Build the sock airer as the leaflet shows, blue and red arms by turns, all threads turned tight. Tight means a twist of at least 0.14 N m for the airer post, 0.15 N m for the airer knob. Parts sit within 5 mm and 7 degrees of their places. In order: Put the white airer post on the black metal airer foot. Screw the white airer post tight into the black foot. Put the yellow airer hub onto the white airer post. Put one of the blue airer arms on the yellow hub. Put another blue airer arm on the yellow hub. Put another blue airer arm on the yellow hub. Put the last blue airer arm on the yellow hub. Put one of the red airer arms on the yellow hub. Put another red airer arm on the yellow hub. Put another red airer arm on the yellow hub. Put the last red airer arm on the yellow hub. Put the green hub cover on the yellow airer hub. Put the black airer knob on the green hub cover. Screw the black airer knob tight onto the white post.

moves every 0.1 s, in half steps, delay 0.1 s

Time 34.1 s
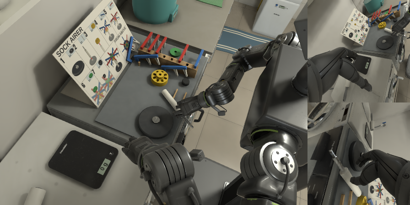C557 R544720386470584546416500446039t512513605i520565605m506565605r492533555l482533550e619697439 L504648304504600492550492414080t513510603i518411604m503410605r489410602l476412586e544633227

hold
R503502501
hold
hold
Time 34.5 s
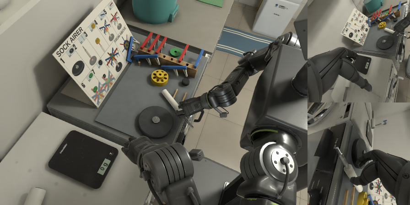C557 R545721387470583547415500447039t512513605i520565605m506565605r492533555l482533550e621698438 L503648304504600492550491414080t513510603i518411604m503410605r489410602l476412586e543633227

R501504504
R499512509
R494522515503500501500
R493528517
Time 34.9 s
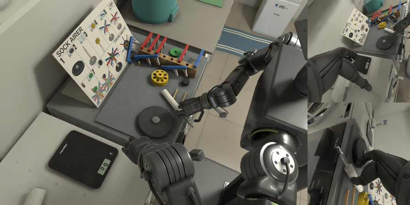C557 R544723388470583548416500446039t512513605i520565605m506565605r492533555l482533550e622698438 L504648304504600492550492414080t513510603i518411604m503410605r489410602l476412586e543633227

R493528517
R495524516
R496516512
hold
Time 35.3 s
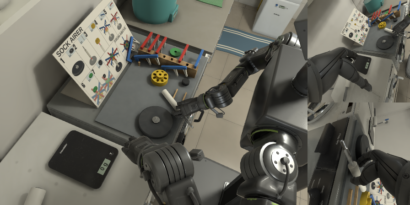C557 R543727390470582548415500447039t512513605i520565605m506565605r492533555l482533550e623697439 L504648304504600492550492414080t513510603i518411604m503410605r489410602l476412586e543633227

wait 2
R503500501
hold
Rt500504500i499496500m500496500
Rt500506500i499495500m500495500
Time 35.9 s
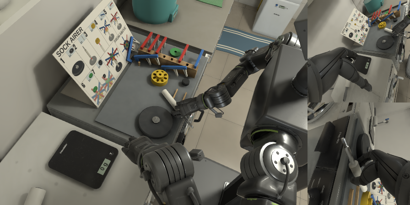C557 R542727391469582548415500447038t512514605i520564605m506564605r492533555l482533550e623697440 L504648304504600492550492414080t513510603i518411604m503410605r489410602l476412586e543633227

Ri500495500m500495500
Rt500505500i500495500m500495500
Rt500505500i500495500m500495500
Ri500495500m500495500
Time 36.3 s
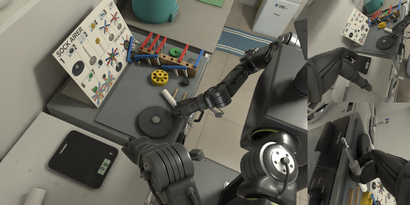C557 R542727391469582548415500447025t512521605i520558605m506558605r492533555l482533550e623697440 L504648304504600492550492414080t513510603i518411604m503410605r489410602l476412586e543633227

Rt500505500i500495500m499500500
Rt500504499i500498499m500498499
Rt501510497i499496498m500495498r500501498l500500499
Rt502515495i499494498m500492497r500500497l501500498
R502494499i499493498
